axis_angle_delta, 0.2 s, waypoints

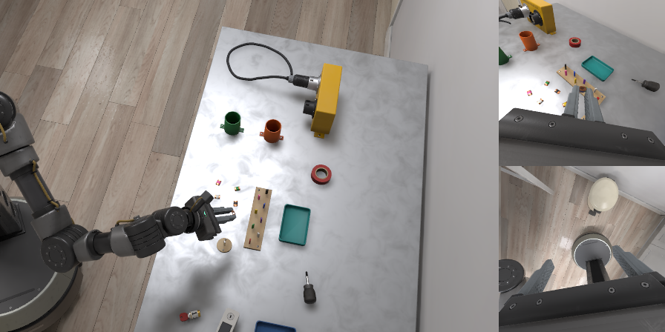R 456 36 275, 0 0 -100, 0 -100 0, 110. L 444 735 133, -6 83 -56, 100 0 -9, 12. Camera 1026 443 1559, -43 25 -87, 40 92 6

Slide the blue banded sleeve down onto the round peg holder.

right position: 0.0 0.0 0.0
left position: 1.7 -3.6 -3.6; rotation: -0.90 -0.43 -0.07 7.0; gripper: 0.0
